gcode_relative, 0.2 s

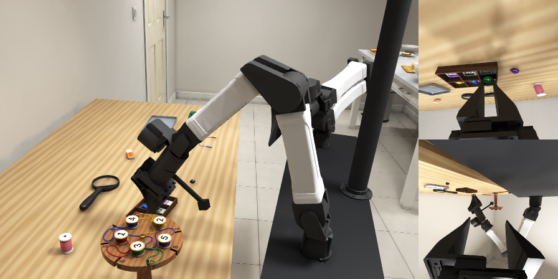R 183 -78 131, 43 86 -27, -88 47 10, 75. L 467 250 45, 55 -5 -83, 8 100 -1, 19. Camera 121 993 609, 24 -88 -41, -96 -28 3

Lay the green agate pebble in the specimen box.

T2 G91 G1 X4.1 Y-0.6 Z-11.2 A0.0 B0.0 C0.0 S17.9
